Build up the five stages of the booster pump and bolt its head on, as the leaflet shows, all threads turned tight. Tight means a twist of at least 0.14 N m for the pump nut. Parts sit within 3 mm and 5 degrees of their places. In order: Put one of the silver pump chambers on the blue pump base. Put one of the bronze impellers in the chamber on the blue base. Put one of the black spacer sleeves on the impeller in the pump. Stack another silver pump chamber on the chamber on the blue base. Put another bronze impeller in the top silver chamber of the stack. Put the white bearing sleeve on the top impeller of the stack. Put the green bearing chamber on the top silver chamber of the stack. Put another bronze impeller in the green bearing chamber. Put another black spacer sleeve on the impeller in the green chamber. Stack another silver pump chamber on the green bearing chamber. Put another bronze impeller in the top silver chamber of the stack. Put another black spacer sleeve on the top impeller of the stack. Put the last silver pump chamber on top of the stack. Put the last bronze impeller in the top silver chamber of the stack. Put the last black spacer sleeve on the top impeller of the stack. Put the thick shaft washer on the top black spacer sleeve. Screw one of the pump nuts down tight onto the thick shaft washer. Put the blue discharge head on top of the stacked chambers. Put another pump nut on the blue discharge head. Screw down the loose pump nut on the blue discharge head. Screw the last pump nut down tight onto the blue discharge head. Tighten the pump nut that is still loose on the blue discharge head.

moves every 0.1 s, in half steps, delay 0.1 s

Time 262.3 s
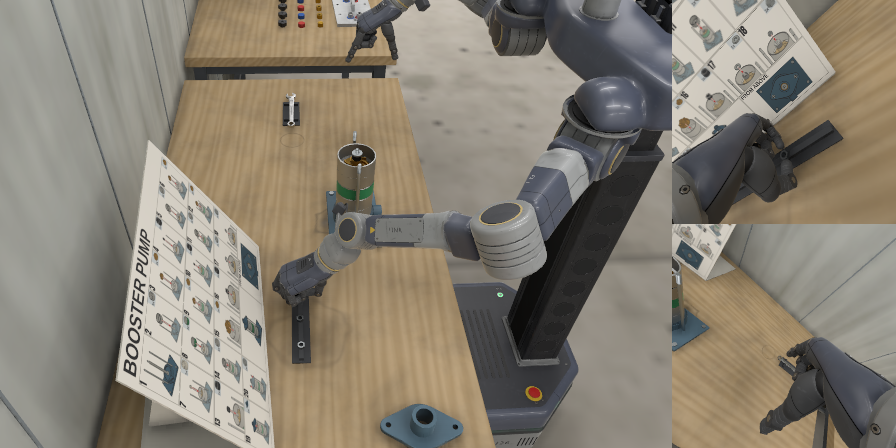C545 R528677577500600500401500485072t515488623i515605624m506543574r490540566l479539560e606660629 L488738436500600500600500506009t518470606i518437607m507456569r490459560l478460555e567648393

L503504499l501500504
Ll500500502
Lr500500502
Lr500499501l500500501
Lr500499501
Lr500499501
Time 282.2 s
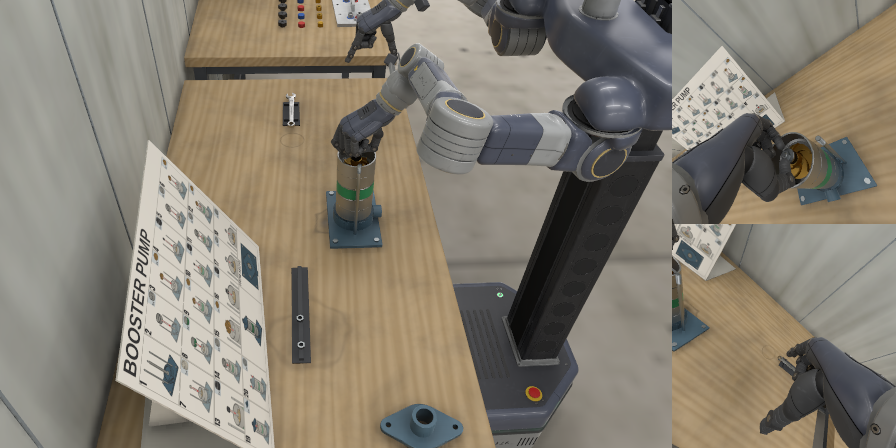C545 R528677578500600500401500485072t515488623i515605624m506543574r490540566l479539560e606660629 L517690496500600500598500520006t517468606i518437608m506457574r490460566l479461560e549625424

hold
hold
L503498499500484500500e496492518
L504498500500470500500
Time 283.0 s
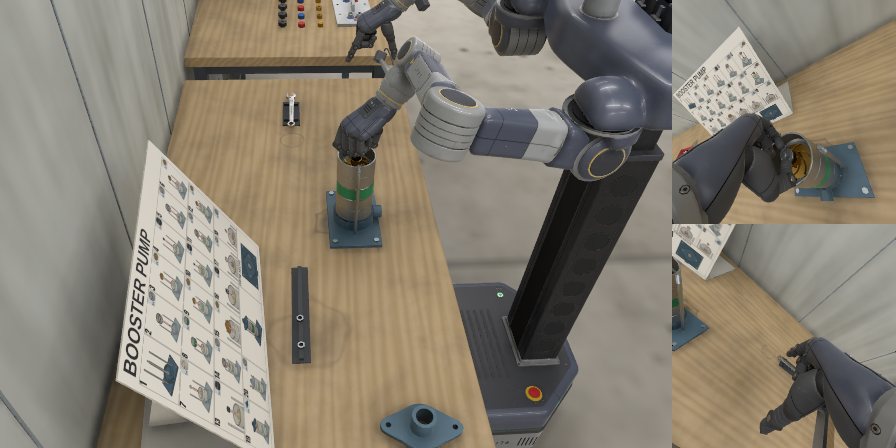C545 R528677578500600500401500485072t515488623i515605624m506543574r490540566l479539560e606660629 L518690496500600500590500544007t518469607i518437608m506457574r490460566l479461560e547625431

L503498499500464500500t500497499i500503499
L503498499500466500500t500498500i500502500
L503502499500480500500t500497498i500504498r500500499l500500499
Lt500493497i501506497m500500497r500500497l500500497
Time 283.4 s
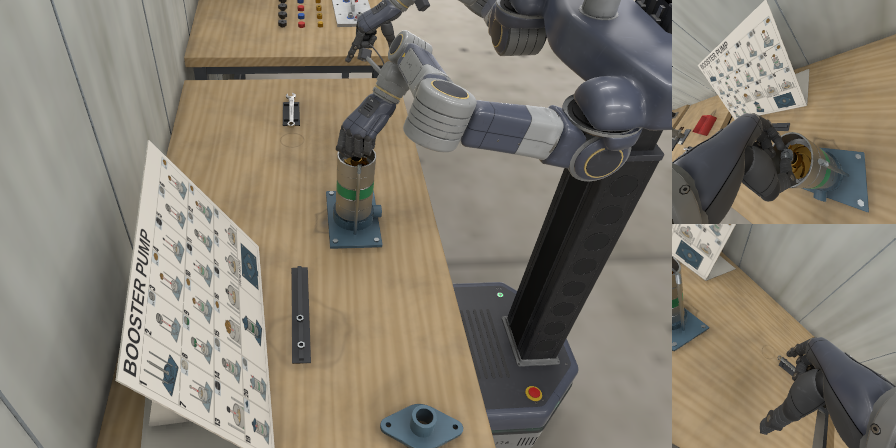C545 R528677578500600500401500485072t515488623i515605624m506543574r490540566l479539560e606660629 L518690496500600501575499566005t518467606i518439607m506457574r490460566l479461560e545626438

L502504496t500501500i500501500m500500501r500499500l500501500
L502504496t500498500i500502500m500500499r500499499l500500499
L502506496t500498499m500500497r500500497l500500498
L501506498t500497499i500503499m500500497r500500497l501500497
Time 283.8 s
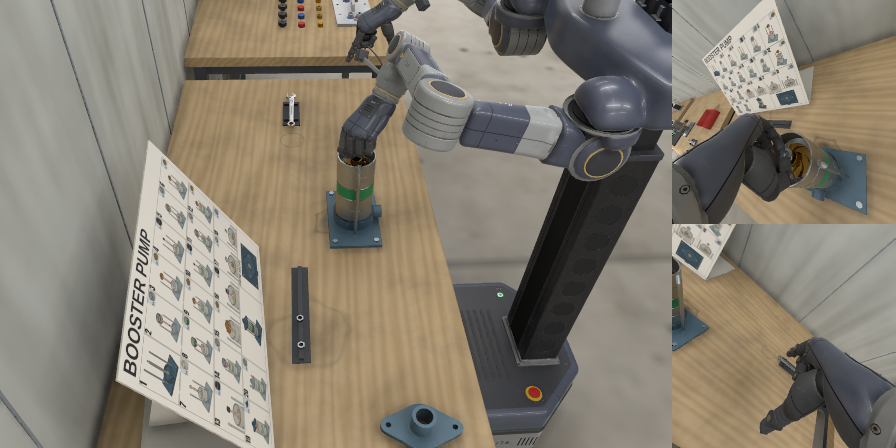C545 R528677578500600500401500485072t515488623i515605624m506543574r490540566l479539560e606660629 L518691496500600500573500568003t518466605i518441607m506457573r490460565l479461558e544626438

Lt501491496i501508497m500500497r500500497l501500498
Lt502482490i503515491m500500497r500499497l500499498
Lt503478487i504519488l500499498
Lt503478486m500500497r500500497l500500498
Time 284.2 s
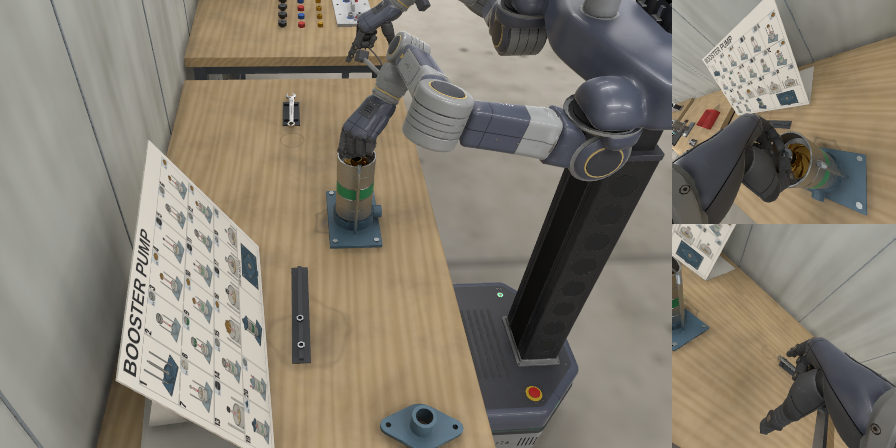C545 R528677578500600500401500485072t515488623i515605624m506543574r490540566l479539560e606660629 L518691496500600500573500568002t518466605i518442606m506457569r490459561l479461555e544626438

L501506498500506500500t503477486i504520487m500500497r499499497l500499498
L501506498500514500500m500500497l500499498
L501506498500530500500
L501506498501548498500m500499498r500499499l500499499e511492461
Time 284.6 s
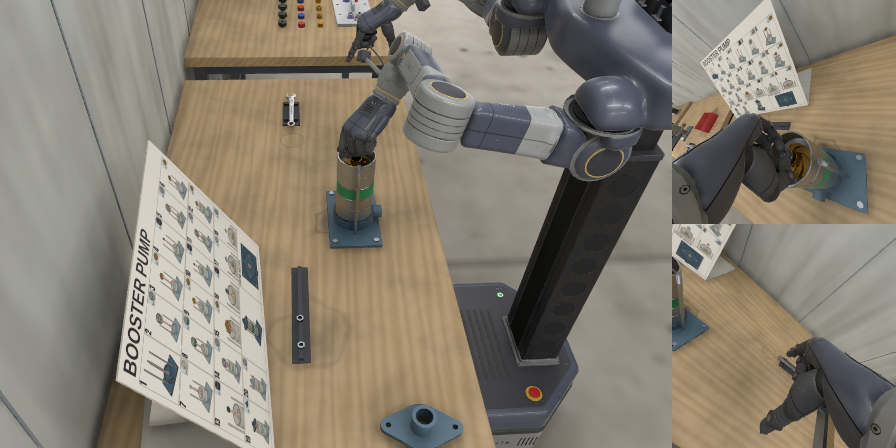C545 R528677578500600500401500485072t515488623i515605624m506543574r490540566l479539560e606660629 L518691496500600500576500565001t518465606i519441607m506457565r490459557l479459552e545626437

L499506497501564498500
L499506497500580500500e525498428
L499506497500588500500
L498506499500592500500e535516415
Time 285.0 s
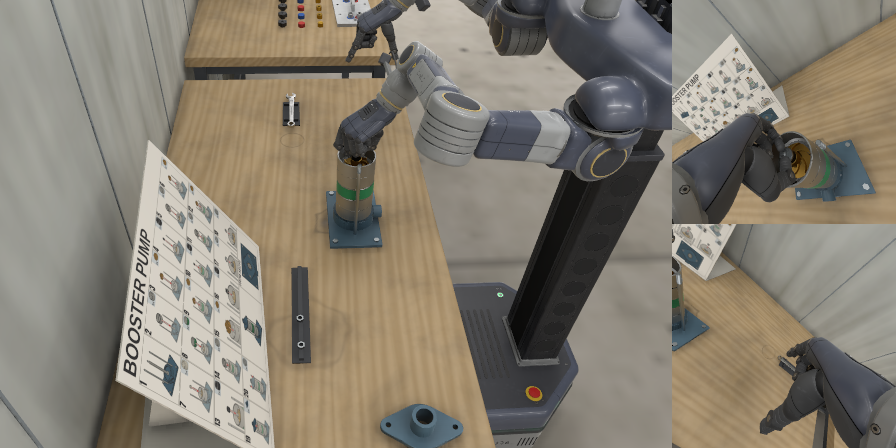C545 R528677578500600500401500485072t515488623i515605624m506543574r490540566l479539560e606660629 L518691496500600500597500524002t519465606i518441607m506456563r490458557l478458552e549625425

L498506499500592500500
L500506500500592500500e536528431
L500506500500588500500
L500506500500580500500
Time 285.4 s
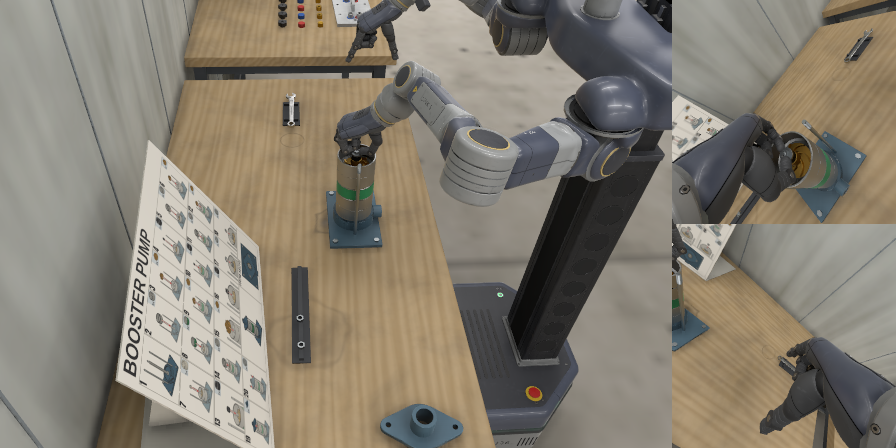C545 R528677577500600500401500485072t515488623i515605624m506543574r490540566l479539560e606660629 L517691496501600500591499458002t519465606i518442607m506456563r490458557l478458552e556629408

L500506500501566503500
L500506500501550503500e504536486
L500506500500532500500
L501506498500514500500
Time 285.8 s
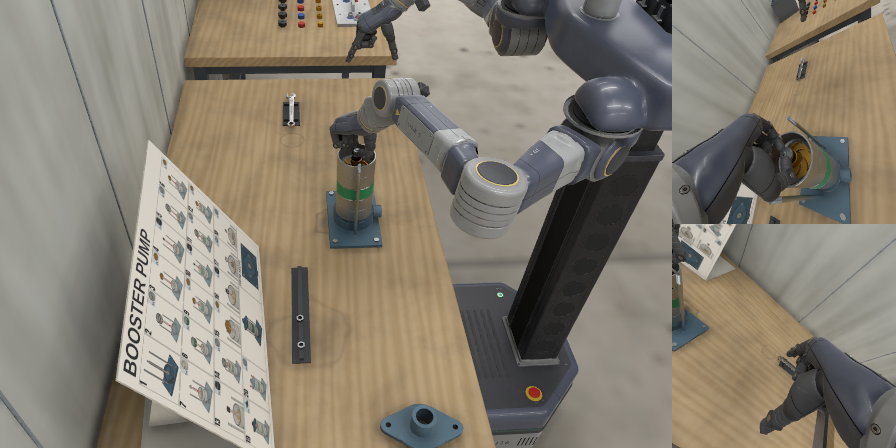C545 R528677577500600500401500485072t515488623i515605624m506543574r490540566l479539560e606660629 L517691496500600500560500420002t519465606i518442607m506456563r490458557l478458552e559637402

hold
hold
L501504498t500488493i502511494
Lt501500500i500501500
L501502498t500502500i500499500
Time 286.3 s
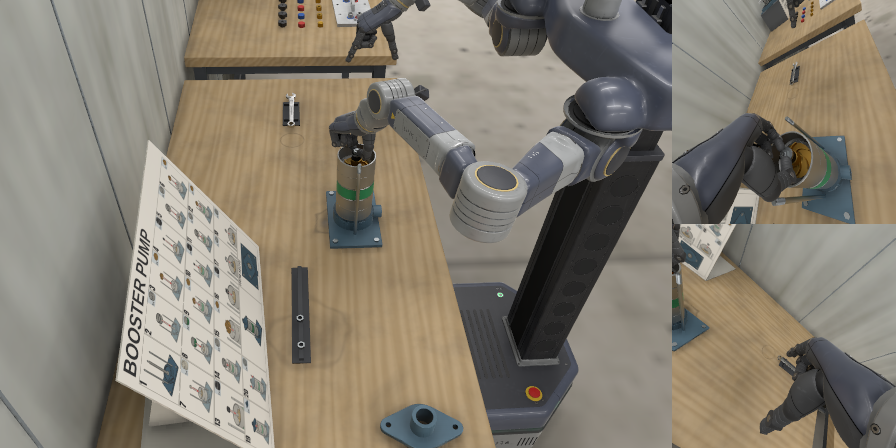C545 R528677578500600500401500485072t515488623i515605624m506543574r490540566l479539560e606660629 L517691497500600500556500417002t520465606i518442607m506456563r490458557l478458552e559638401

L503498499t500503501i500497500
L503496499t500503501
L503494499500498500500t500502500
L503494497500490500500i500499500m500500501
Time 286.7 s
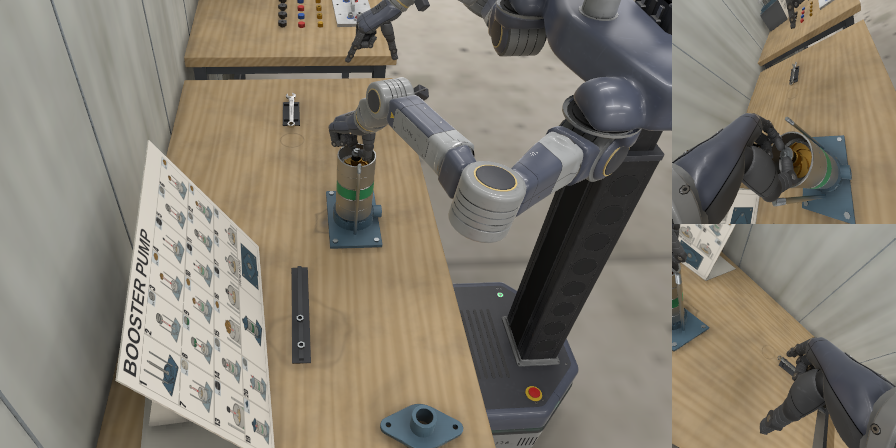C545 R528677578500600500401500485072t515488623i515605624m506543574r490540566l479539560e606660629 L517691497500600500555500417006t520468606i518439607m506456563r490458557l478458552e559638402

L503496497500478500500t499500500i500499501m500501505r500501502l500500502
L503498497500456500500t498500500i499499501m500501507r500502506l501502505
L503500499500438500500m500501507l500501503
L504500500499424502500i500499500m500500506l501502505e474490537
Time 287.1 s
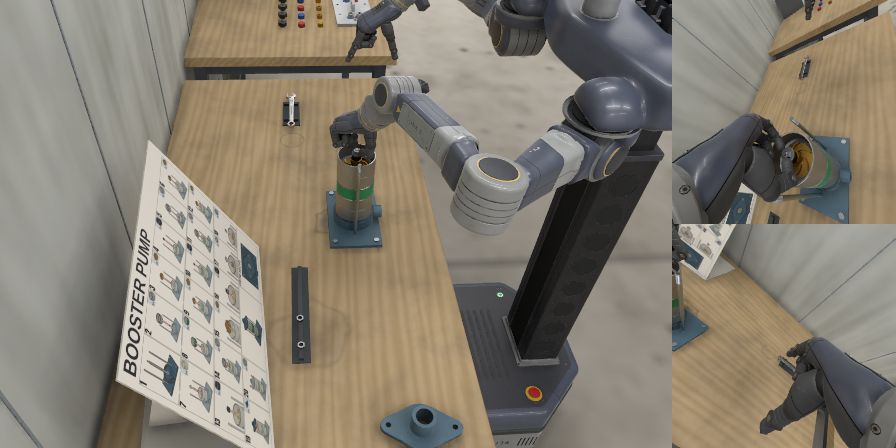C545 R528677577500600500401500485072t515488623i515605624m506543574r490540566l479539560e606660629 L517690496501600500570499429007t519469606i518438608m506457568r490459559l478459553e559633402

L504500500500412500500i500499500m500500503r500500502l500501504e459516550
L503500499500410500500m500500502r500500502l501501503
L503498497500416500500t499498500i500502500m500500502r500500503l500500502
L503498497500432500500i500503499m500500501
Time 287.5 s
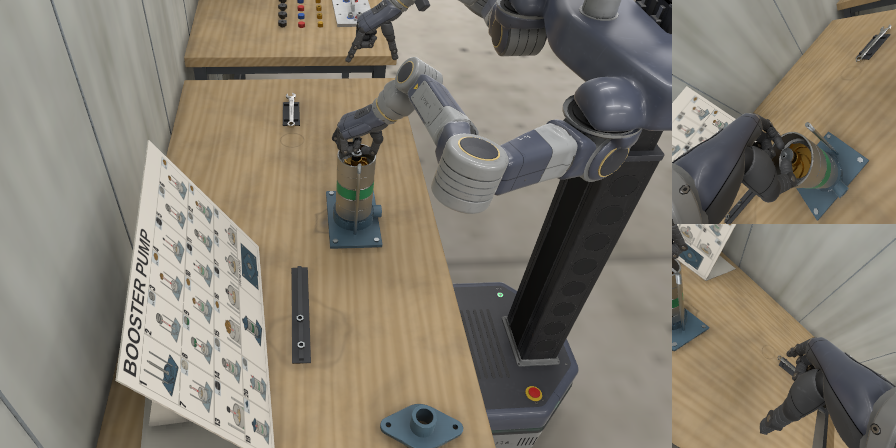C545 R528677578500600500401500485072t515488623i515605624m506543574r490540566l479539560e606660629 L517691496501600500599499483007t518469606i518437608m506457573r490460563l478461559e552632413

L504500500500452500500i500502500r500500502
L504502500498474499500t500497499i500503499e488492532
L503504497498490499500t500500501i500500501
L502504496t500499499i500502499
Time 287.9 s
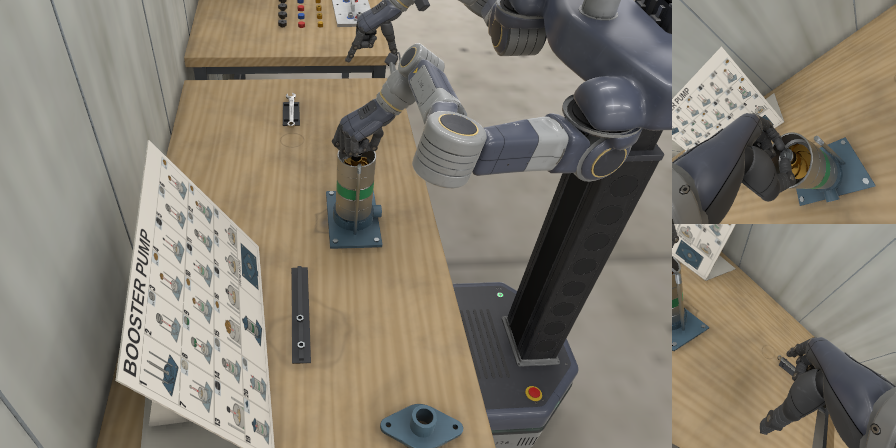C545 R528677578500600500401500485072t515488623i515605624m506543574r490540566l479539560e606660629 L517690496500600500598500521004t517467606i518439608m506457574r490460566l478461560e547631423

L502504496t500501500i500499500
L501506498
L503506499t501500501i500499501
Lt500500501
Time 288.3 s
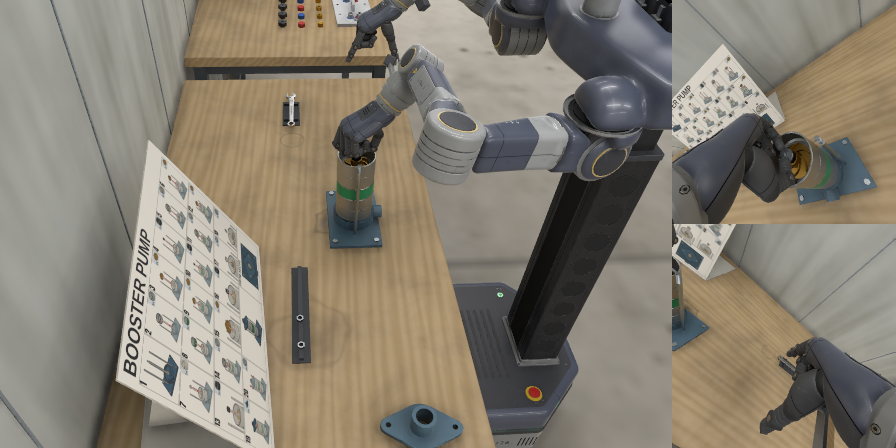C545 R528677578500600500401500485072t515488623i515605624m506543574r490540566l479539560e606660629 L517691496500600500598500522004t517467606i518440606m506457574r490460566l478461560e547631424

hold
Lt500501501i500503502
Li500504501
hold
Lt500498499i500501500
Lt502488494i502509495m500499498r500500498l501500498
Lt503480489i504516490m500500497r500500497
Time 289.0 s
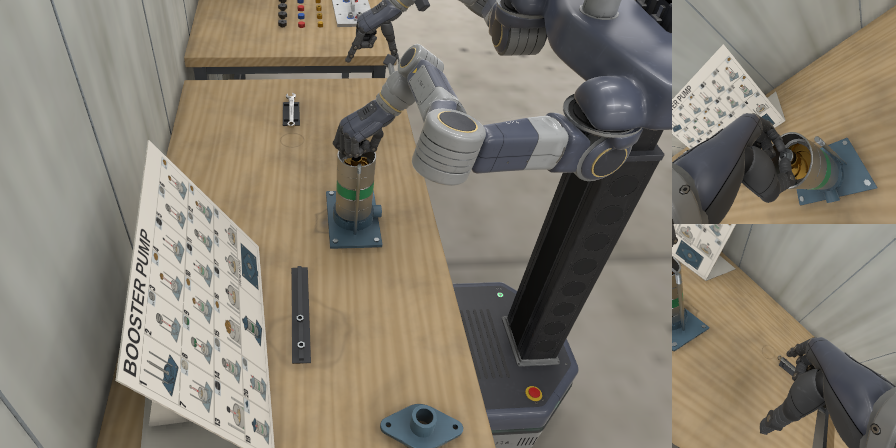C545 R528677578500600500401500485072t515488623i515605624m506543574r490540566l479539560e606660629 L517691496500600500598500522003t517467606i518442607m506457574r490460566l478461560e547631424

L503506499501506498500t503476486i504520487m500500497l501500497
L503506499500520500500m500500497r500500497
L503506499500532500500t503476485m500500497r500500497l500500498
L501506498501536498500i505521486m500500497l500500498
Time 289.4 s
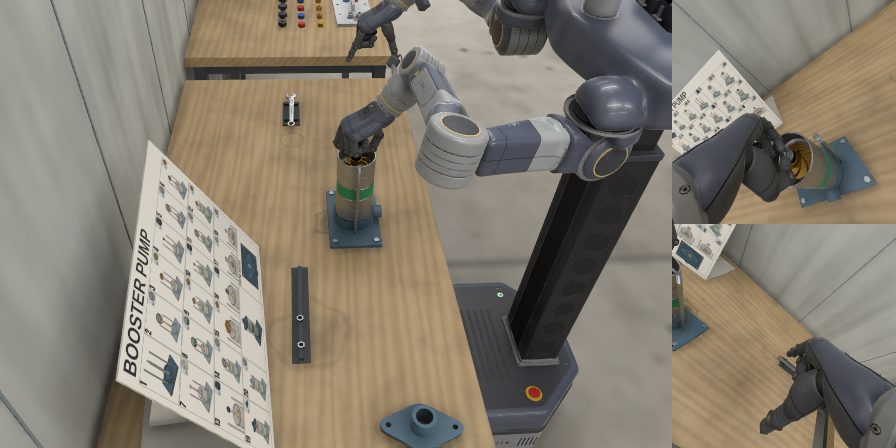C545 R528677578500600500401500485072t515488623i515605624m506543574r490540566l479539560e606660629 L517691496500600500599500516001t518466606i519442607m506457570r490460563l479461557e548631422

L501506498501536498500i505521485m500500497r500500497l500500498e516508466
L501506498500536500500
L500506500500530500500m500500497r500499497l500499498
L501506498500516500500
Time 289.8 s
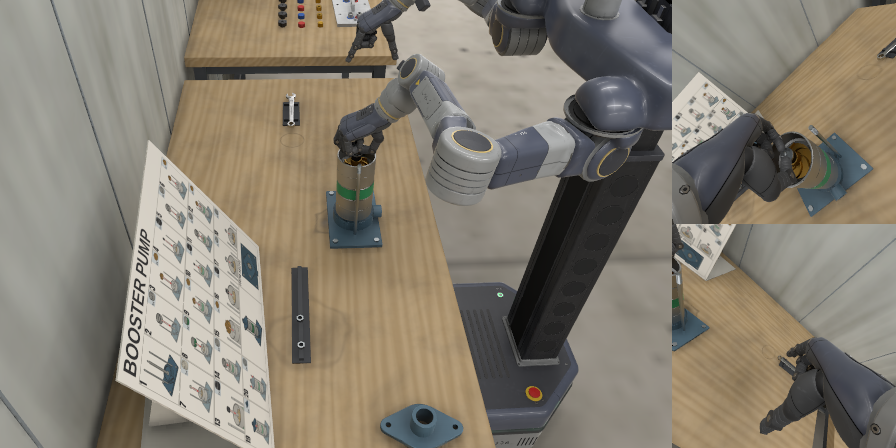C545 R528677578500600500401500485072t515488623i515605624m506543574r490540566l479539560e606660629 L517691496500600500599500490002t519466606i518442607m506456567r490460560l479461554e551632414

hold
Lm500499498r500499498l500499498
hold
L503506499498506499500
L502508501498516499500m500499499r499499499l500499499
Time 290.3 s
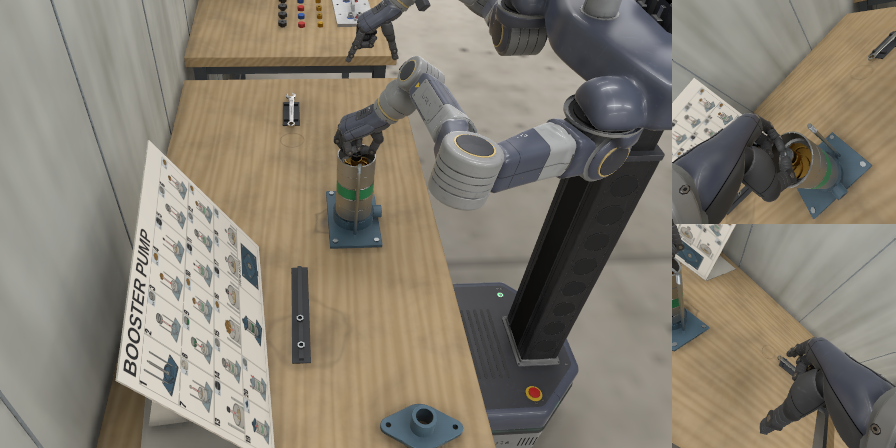C545 R528677578500600500401500485072t515488623i515605624m506543574r490540566l479539560e606660629 L517691496500600500599500484002t519466606i518442607m506456563r490459557l478459552e552633413

L500508500500524500500
L502508501501528498500e512508479
L502508501501524498500
L502508501500514500500
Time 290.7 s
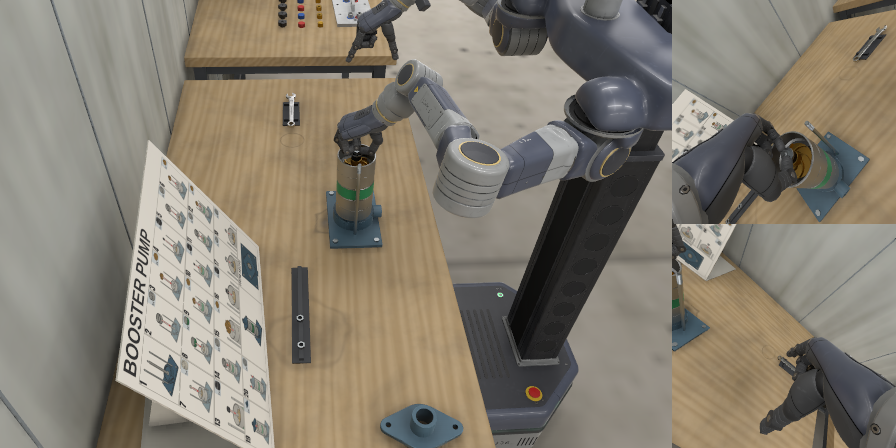C545 R528677577500600500401500485072t515488623i515605624m506543574r490540566l479539560e606660629 L517691496500600500595500470003t521466606i518442608m506455563r490458556l478458551e554634410

hold
hold
L504506502t498485491i503514491r500499500
L504504502t500497499i501503499r500499500
L504502502t500501500i500499500r500501500
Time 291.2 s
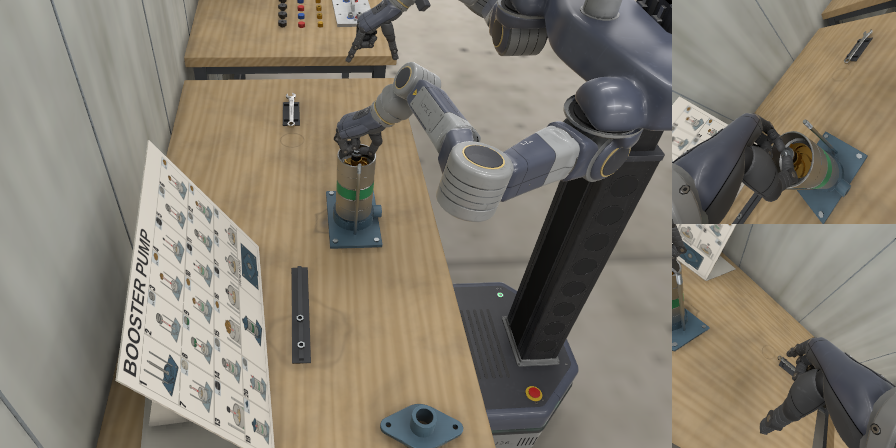C545 R528677577500600500401500485072t515488623i515605624m506543574r490540566l479539560e606660629 L517691496500600500594500465003t521466607i518442608m506455563r490458556l478458551e555634408

L504498502t500503500i499497500r500501500
L504482502t500504500i499496500
L503468499
L503464497t499501500i500498500m500501503r500501502l500501502
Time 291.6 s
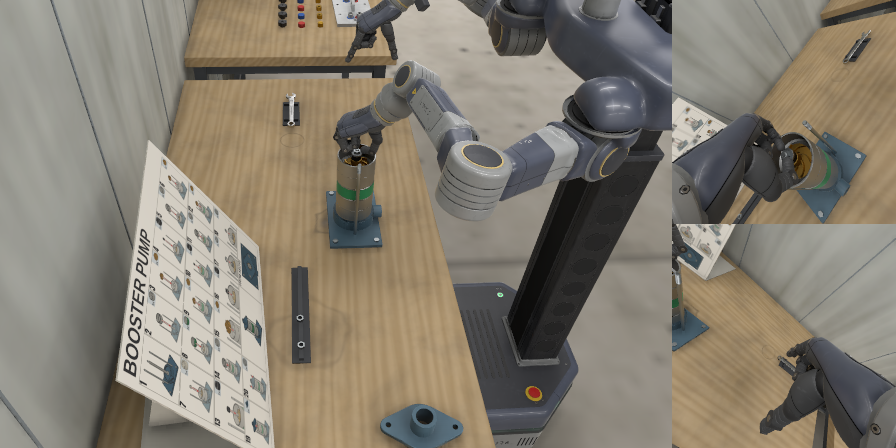C545 R528677578500600500401500485072t515488623i515605624m506543574r490540566l479539560e606660629 L517690496500600500593500464007t521469606i518439608m506455563r490458556l478458551e555634408

L503470497t498499500m500502507r500501506l500501503
L503482499t497499500m500502507l501502506
Lm500501507l501501503
Lm500500505r500500502l501502503
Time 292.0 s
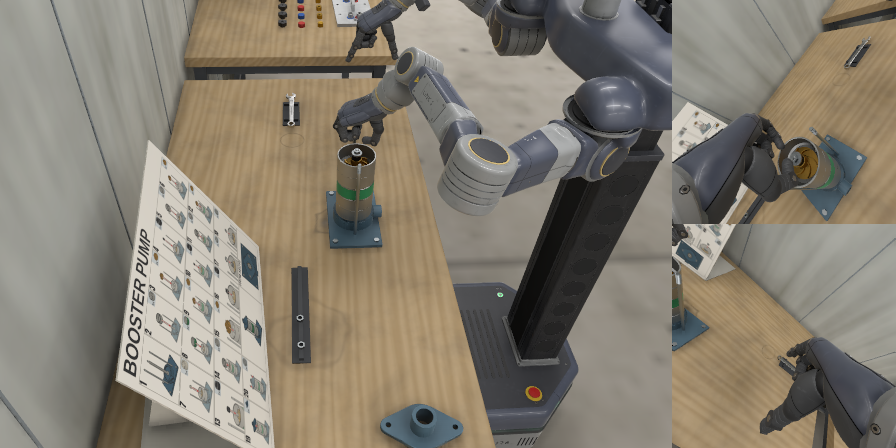C545 R528677578500600500401500485072t515488623i515605624m506543574r490540566l479539560e606660629 L517684496500600500593500464007t519470606i518437608m506457568r490460561l478459554e555631408

Lt499500500r500500502l501501503
Lm500499502l500500502
Lt500503504i499495506r500500502
Lt500514514i497483515r500501501
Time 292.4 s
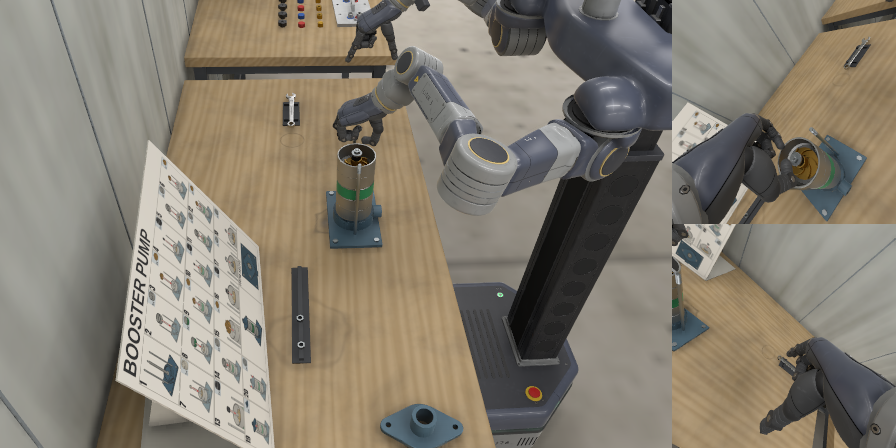C545 R528677578500600500401500485072t515488623i515605624m506543574r490540566l479539560e606660629 L517683496500600500593500464007t518469606i518437608m506457573r490460564l479461558e555631408

Lt500527518i497467517r500500501
Lt500536513i498464509r500500501l500501501
Lt499529504i500476501r500500501l500500501
Lt497517498i501490498r500500501
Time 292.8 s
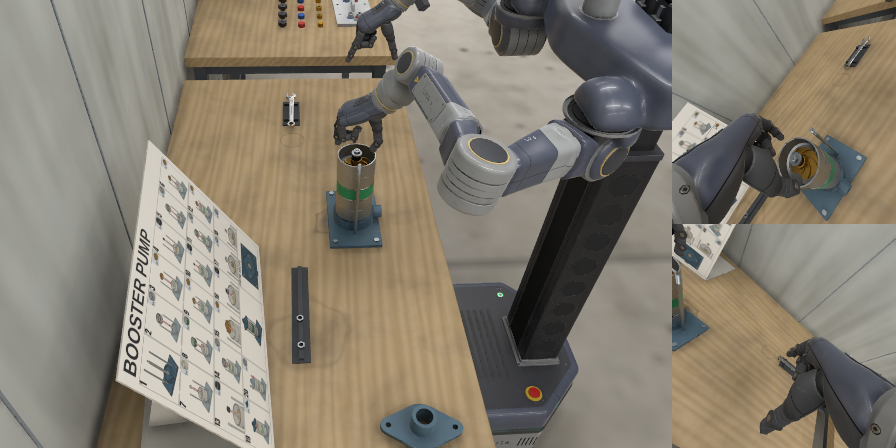C545 R528677578500600500401500485072t515488623i515605624m506543574r490540566l479539560e606660629 L517684496500600500593500464049t518495625i514405626m506456574r490460565l478460558e555631408

Ll501500501
hold
hold
Li500499500
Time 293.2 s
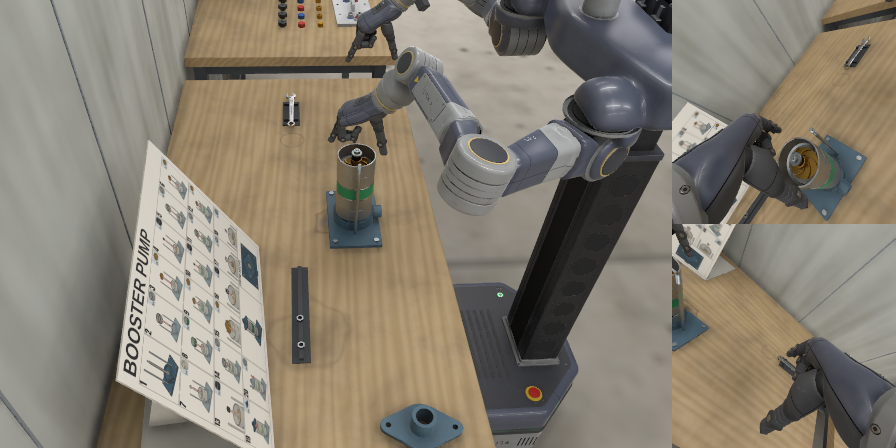C545 R528677578500600500401500485072t515488623i515605624m506543574r490540566l479539560e606660629 L517684496500600500593500464071t515512623i515395624m506456574r490460566l479461560e555631408

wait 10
L508500468500488500500t500491501i500504501e516492481
L513500438500476500500t500483501i500512501e532484464
L518500418500470500500i500512501e543486454
L522502409500466500500t500487500i500509499e545512446
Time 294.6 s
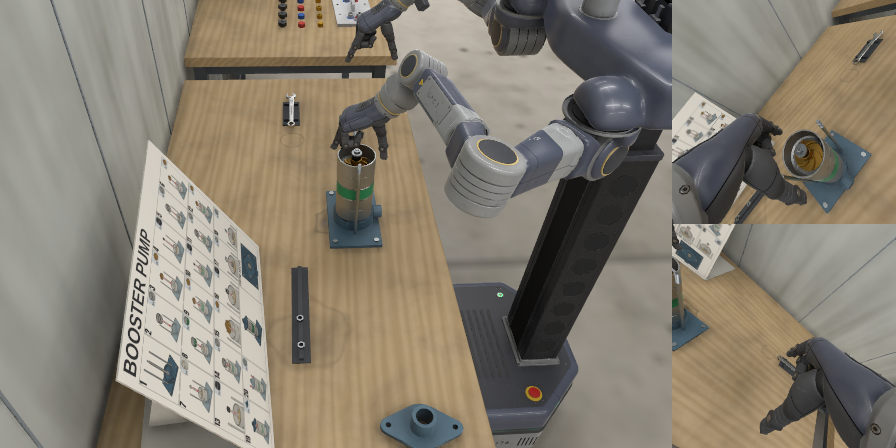C545 R528677578500600500401500485072t515488623i515605624m506543574r490540566l479539560e606660629 L518684490500600500596500473060t515504624i515401626m506456574r490460566l479461560e559629404

L521504406500464500500i500509499e545530446
L521508406500464500500t500492500i500503500
L520510408498466499500t501478498i501518500m500500498r500500498l500500498e550530453
L520512410498466499500t500497500i500503500m500500501r500500501l500501500e549542456
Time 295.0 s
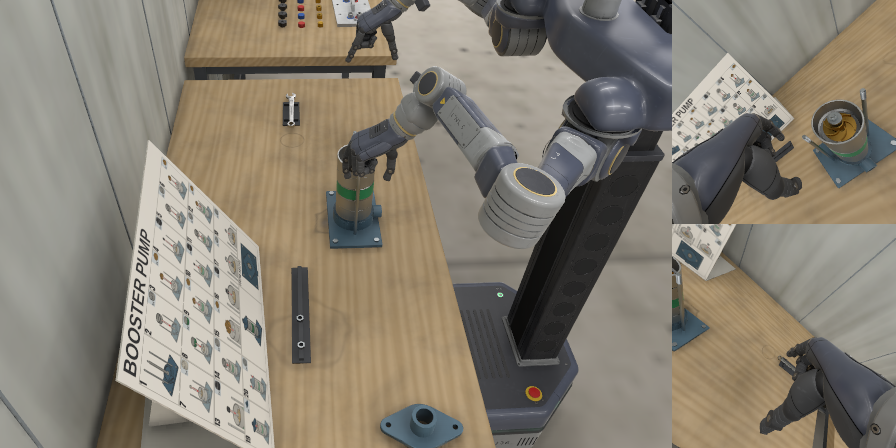C545 R528677577500600500401500485072t515488623i515605624m506543574r490540566l479539560e606660629 L523685470500600501600500499041t515491624i515414625m506456574r490460566l479461560e570633392

L520516410500464500500t501487499i501516499m500500499r500500499l500500499e555528462
L522520409500464500500t500510501i499495500m500500501r500500501l500500501
L521522411498464499500
L521524413498464499500
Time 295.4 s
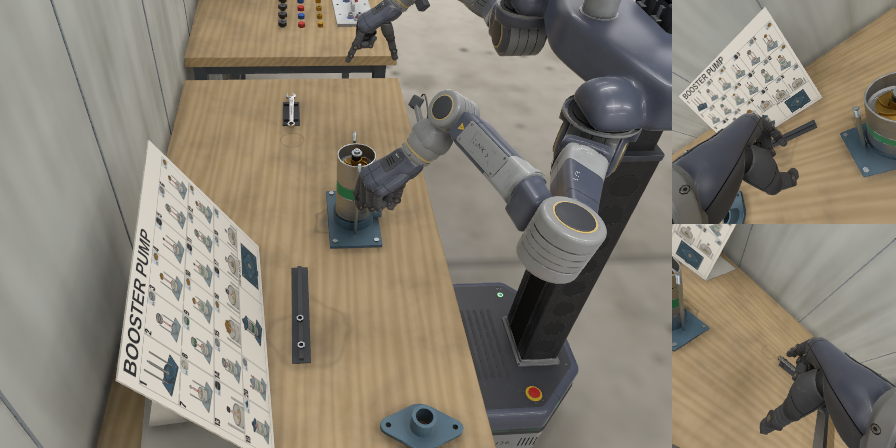C545 R528677577500600500401500485072t515488623i515605624m506543574r490540566l479539560e606660629 L527688450500600501597500526023t516479624i516426625m506456573r490460565l479461559e583640383

L521526413498464499500e562508476
L521530413500464500500e565510479
L521530413500464500500e560516486
L521532413498464499500e553516489
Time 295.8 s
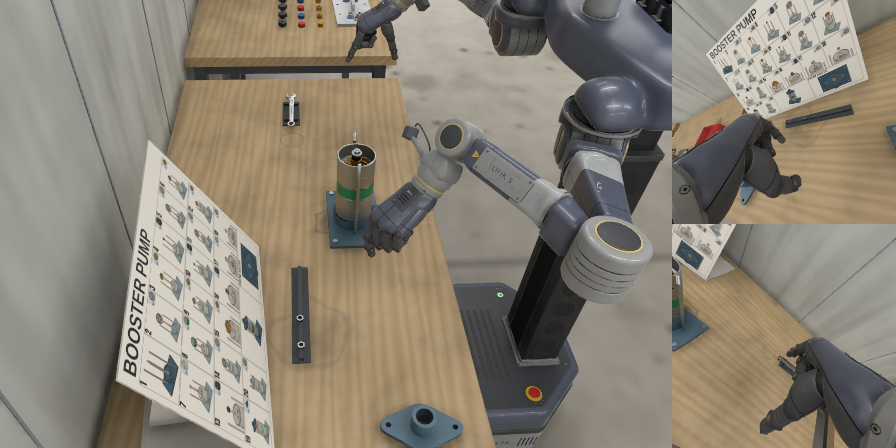C545 R528677577500600500401500485072t515488623i515605624m506543574r490540566l479539560e606660629 L531694430500600501586500551036t515488624i515418626m506456574r490460566l479461559e597643378

L519532412498464499500e553512491
L518532414500464500500e552514493
L520530414500466500500e548516496
L520530414498466499500e545518499
